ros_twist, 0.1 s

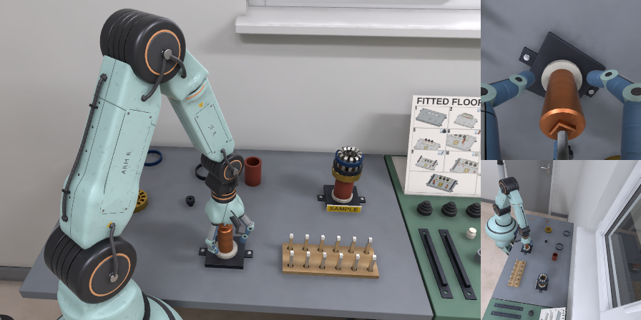R 261 -206 921, 1 0 -100, 0 100 0, 72, tips 0 -44 147, 38 22 147, -38 22 146. Base. Camera -472 -295 1755, 78 5 -62, 6 -100 -1

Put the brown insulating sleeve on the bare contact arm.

twist: {linear: {x: 0.001, y: -0.001, z: 0.206}, angular: {x: 0.00, y: 0.00, z: 0.00}}
gripper: {position: 0.072}
thumb: {thumb_x: 0.000, thumb_y: 0.000, thumb_z: 0.000}
index: {index_x: 0.000, index_y: 0.000, index_z: 0.000}
middle: {middle_x: 0.000, middle_y: 0.000, middle_z: 0.000}
cmd_vel: {linear: {x: 0.000, y: 0.000}, angular: {z: 0.00}}
